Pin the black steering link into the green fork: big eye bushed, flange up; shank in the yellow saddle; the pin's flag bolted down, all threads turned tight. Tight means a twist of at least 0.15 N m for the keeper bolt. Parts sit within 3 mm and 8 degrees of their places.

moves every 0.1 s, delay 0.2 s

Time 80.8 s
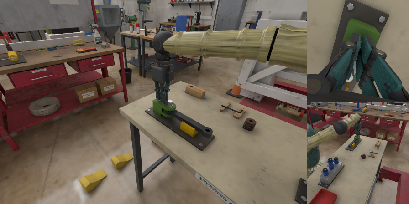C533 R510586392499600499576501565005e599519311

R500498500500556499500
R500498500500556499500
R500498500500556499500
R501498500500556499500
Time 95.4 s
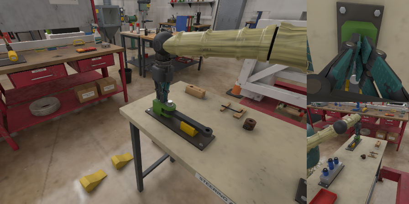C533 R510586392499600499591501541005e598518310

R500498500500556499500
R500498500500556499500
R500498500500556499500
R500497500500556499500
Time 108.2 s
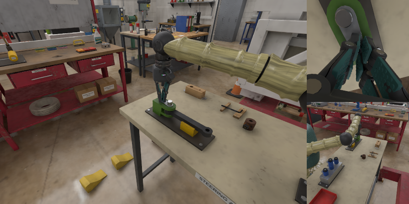C533 R510586392500600500400500500006e605544319

R500499500500553500500
R500499500500553500500
R500499500500553500500
R500499500500553500500
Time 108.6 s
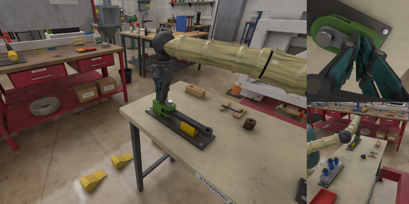C533 R510586392500600500429500571006e605538318

R500499500500553499500
R500499500500553499500
R500499500500553500500
R500499500500553500500
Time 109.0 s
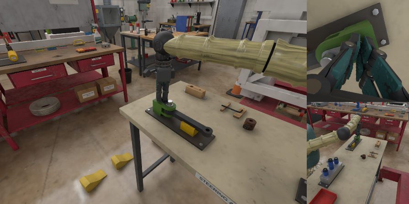C533 R510586392500600500501500600006e603531315

R500499500500553500500
R500499500500554499500
R500499500500554499500
R500499500500555499500
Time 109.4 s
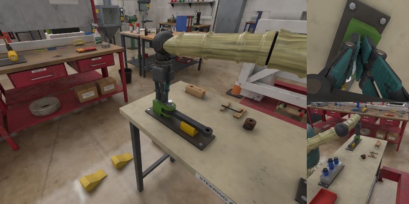C533 R510586392499600500572501569006e601523312

R500499500500555500500
R500499500500556499500
R500499500500556499500
R500499500500557499500
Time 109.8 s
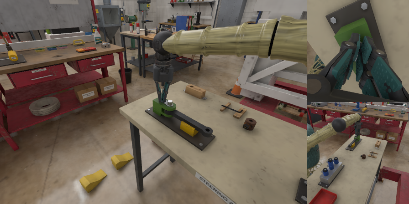C533 R510586392499600499600501496006e596514309

R500499500500556499500
R501499500500544499500
R500500500500522499500
hold
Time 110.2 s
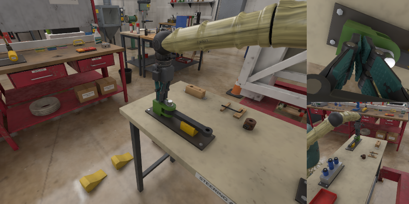C533 R510586392499600499564500423004e589504304

hold
R501500500501524500500
R501500500501547500500
R501500500500557500500
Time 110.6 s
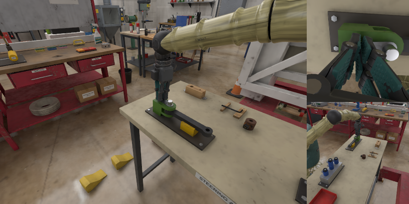C533 R510586392500600499549499413005e587502303

R501499500500555499500
R501499500500536499500
R501499500500516499500
hold
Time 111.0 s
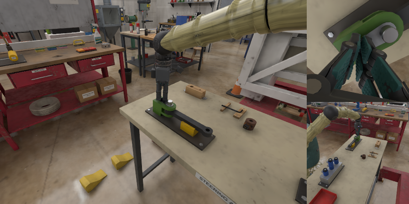C533 R510586392499600500480500402006e579494299

hold
R501499501500504500519
hold
hold
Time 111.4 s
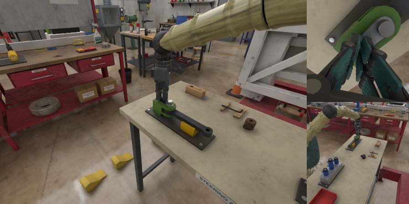C533 R510586392500600500470500405006e577493298

hold
R501497500500502500500
R501497500500495500500
R501495500500488500500
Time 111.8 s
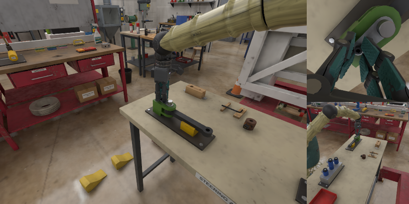C533 R510586392500600500469500405020e577493298

R501491500500491499500
R500486499501496500500
R499481498505498500500
R500477496509497501500
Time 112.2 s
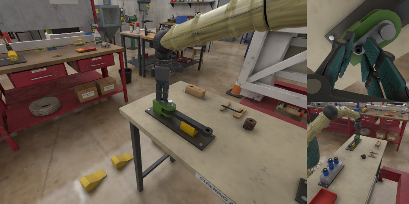C533 R510584392500600499480499402024e578494299

R502471492512495502500
R503468487515493502500
R504467484516493502500
R503468482516493502500
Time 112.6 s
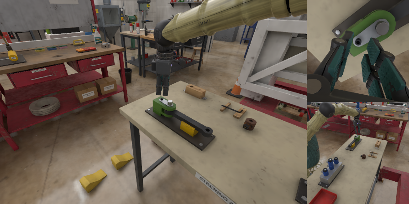C533 R510575390498599511485511402026e582487291

R504469482516493502500
R504471482515494502500
R503477485512495502500
R502485490508496501500
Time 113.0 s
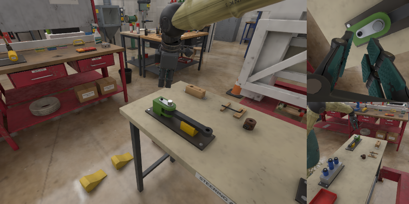C533 R512561383493594534494534406026e590476273

R501494496
hold
hold
hold
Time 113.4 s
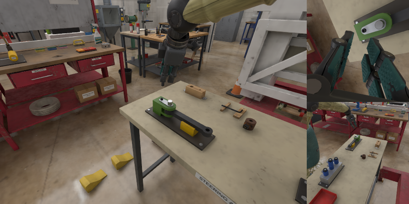C533 R513554379489588546499546411026e594472263

hold
hold
R500501500
hold
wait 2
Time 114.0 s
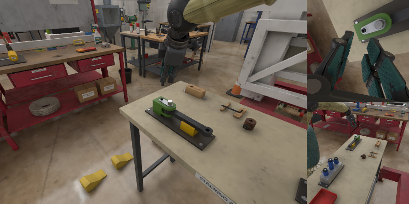C533 R513554379489588545499545411026e595472263

R500500500500500500540
R500500500500500500540
R500500500500500500538
hold
hold
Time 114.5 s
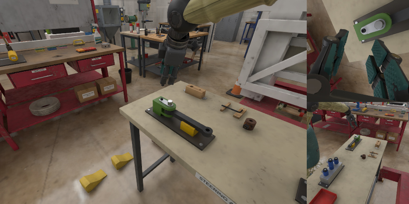C533 R513554379489588545499545411054e595472263

hold
hold
hold
hold
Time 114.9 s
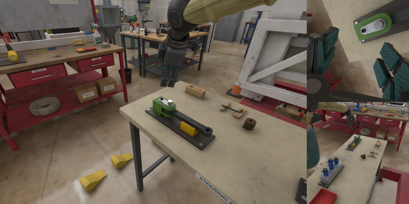C533 R513554379489588545499545411070e595472263

hold
hold
hold
hold
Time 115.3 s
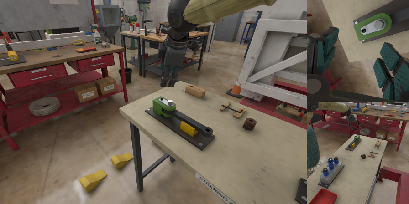C533 R513554379489588545499545411070e595472263

hold
hold
hold
hold
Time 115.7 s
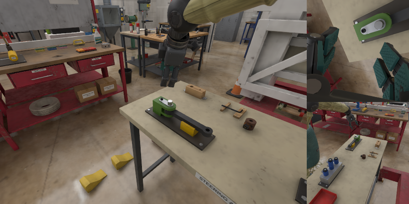C533 R513554379489588545499545411070e595472263

done
